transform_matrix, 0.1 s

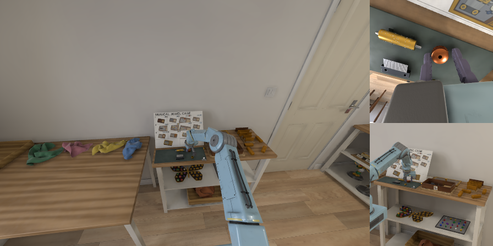R 767 80 823, 24 14 -96, 50 -86 0, 38. Base. Camera 29 176 1535, 85 -8 -52, -10 -100 0
matrix: 0.828 0.505 0.243 0.767 0.485 -0.863 0.139 0.080 0.280 0.003 -0.960 0.823; gripper: 0.038
base: 0.000 0.000 0.000

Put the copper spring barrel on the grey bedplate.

matrix: 0.828 0.505 0.244 0.767 0.486 -0.863 0.138 0.079 0.280 0.004 -0.960 0.823; gripper: 0.021
